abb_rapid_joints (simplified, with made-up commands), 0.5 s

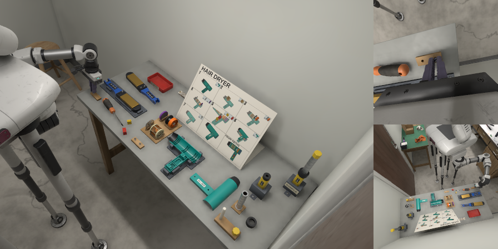R joints -75 96 86 123 79 97 149, 602 102 35, -13 4 -99, 30 96 0, 8. Torso joints 508. Base. Camera -140 -793 1021, 60 27 -75, 48 -87 7
MoveAbsJ [-75.3,96.1,85.6,123.1,78.6,97.2,148.9], v10, fine, tool0;
g_MoveTo 7.7;
Set_torso [507.8];
Set_base [0.0,0.0,0.0];

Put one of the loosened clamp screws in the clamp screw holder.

MoveAbsJ [-75.3,96.0,85.7,123.1,78.6,97.2,148.9], v10, fine, tool0;
g_MoveTo 17.8;
Set_base [0.0,-0.1,0.0];
